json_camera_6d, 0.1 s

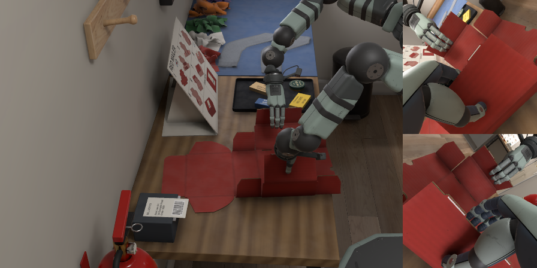R 246 -43 1799, 5 87 50, -2 50 -87, 57, tips 12 2 104, 17 71 105, 3 71 105, -10 72 102. L 242 95 1594, 5 78 63, -2 63 -78, 16, tips 13 -28 103, 17 -52 102, 3 -60 103, -10 -69 103. Base. Camera 1105, -5 -82 -57
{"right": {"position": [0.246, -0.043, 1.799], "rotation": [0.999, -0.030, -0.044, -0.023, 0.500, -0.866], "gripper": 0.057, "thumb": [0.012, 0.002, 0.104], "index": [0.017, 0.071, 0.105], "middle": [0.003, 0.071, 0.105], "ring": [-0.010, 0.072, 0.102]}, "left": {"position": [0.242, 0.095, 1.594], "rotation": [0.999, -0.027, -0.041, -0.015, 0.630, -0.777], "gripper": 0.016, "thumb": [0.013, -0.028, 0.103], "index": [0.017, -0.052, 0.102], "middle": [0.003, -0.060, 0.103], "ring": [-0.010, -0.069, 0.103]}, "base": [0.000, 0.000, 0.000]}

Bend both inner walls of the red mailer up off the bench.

{"right": {"position": [0.246, -0.048, 1.811], "rotation": [0.999, -0.029, -0.045, -0.026, 0.465, -0.885], "gripper": 0.064, "thumb": [0.012, -0.006, 0.103], "index": [0.018, 0.071, 0.105], "middle": [0.003, 0.071, 0.105], "ring": [-0.010, 0.071, 0.102]}, "left": {"position": [0.243, 0.107, 1.586], "rotation": [0.998, -0.035, -0.047, -0.012, 0.667, -0.745], "gripper": 0.056, "thumb": [0.012, -0.001, 0.104], "index": [0.018, -0.077, 0.105], "middle": [0.003, -0.070, 0.105], "ring": [-0.010, -0.071, 0.102]}, "base": [0.000, 0.000, 0.000]}
